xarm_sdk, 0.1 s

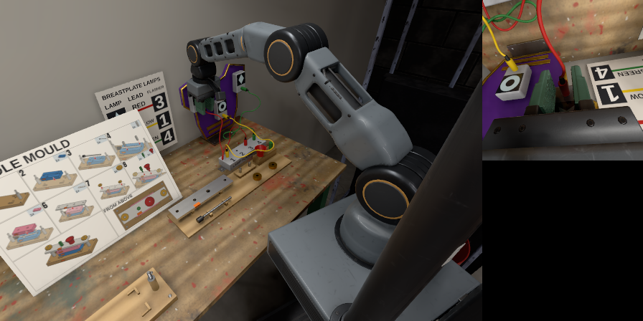R 655 160 198, 11 4 -99, -34 94 0, 25. Base. Camera -119 401 618, 70 -34 -63, -45 -89 -2
arm.set_servo_cartesian([654.8, 160.0, 198.4, 179.7, 6.6, -160.4])
arm.set_gripper_position(229)
base.move(0.0, 0.0, 0.0)

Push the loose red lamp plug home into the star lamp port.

arm.set_servo_cartesian([650.1, 158.5, 203.3, 179.8, 6.5, -160.4])
base.move(0.2, 0.0, 0.0)
